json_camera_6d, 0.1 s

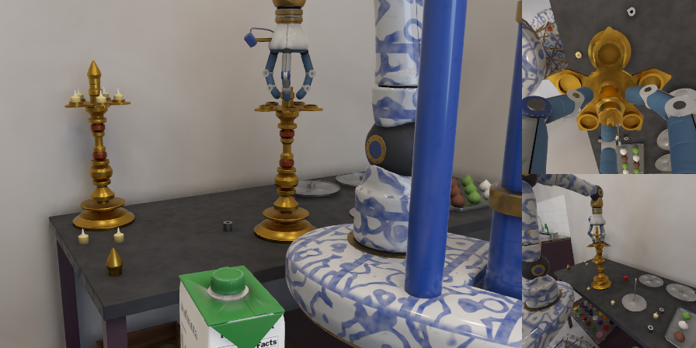R 60 -179 1222, 0 97 23, 14 -23 96, 41, tips 0 -28 147, 25 14 146, -25 14 147. Base. Camera 443, 0 -97 -24
{"arm": {"position": [0.060, -0.179, 1.222], "rotation": [-0.991, -0.033, 0.133, 0.137, -0.232, 0.963], "gripper": 0.041, "thumb": [0.000, -0.028, 0.147], "index": [0.025, 0.014, 0.146], "middle": [-0.025, 0.014, 0.147]}, "base": [0.000, 0.000, 0.000]}

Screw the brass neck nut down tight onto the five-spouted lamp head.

{"arm": {"position": [0.060, -0.179, 1.222], "rotation": [-0.945, 0.072, -0.319, -0.327, -0.222, 0.918], "gripper": 0.041, "thumb": [0.000, -0.028, 0.146], "index": [0.025, 0.014, 0.146], "middle": [-0.025, 0.014, 0.147]}, "base": [0.000, 0.000, 0.000]}
